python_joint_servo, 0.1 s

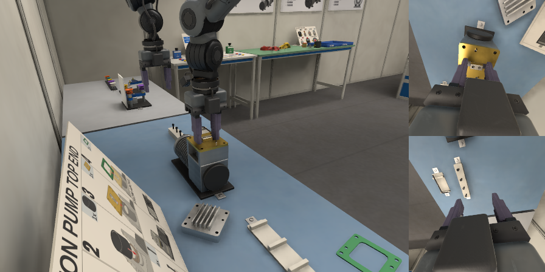R joints 91 66 -123 130 -64 -20 81, 301 -305 222, 0 0 -100, 93 -37 0, 68. L joints 86 1 -126 91 -53 -4 -113, 391 -4 151, -1 -1 -100, 93 -38 0, 41. Torso joints 654. Base. Camera 854 408 434, -67 -61 -42, -66 75 -3
right.servo_j([1.588, 1.145, -2.147, 2.264, -1.114, -0.341, 1.419])
right.gripper.move(0.068)
left.servo_j([1.508, 0.018, -2.205, 1.587, -0.925, -0.066, -1.965])
left.gripper.move(0.041)
torso.move(0.654)
base.move(0.000, 0.000, 0.000)

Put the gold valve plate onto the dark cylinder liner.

left.servo_j([1.520, 0.028, -2.196, 1.605, -0.934, -0.064, -1.951])
